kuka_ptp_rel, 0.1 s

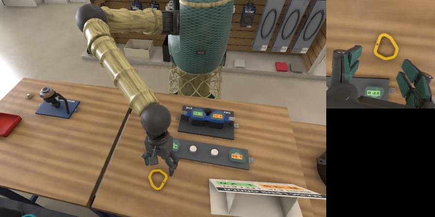R joints 120 29 52 82 -65 -68 -116, 895 -174 88, 13 1 -99, -39 -92 -6, 84. Torso joints 526. Camera 1202 -102 758, -65 -10 -76, -8 100 -6

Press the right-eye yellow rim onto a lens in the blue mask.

PTP_REL {A1 -1.55, A2 -1.03, A3 0.06, A4 -3.27, A5 1.62, A6 -2.02, A7 -1.29}
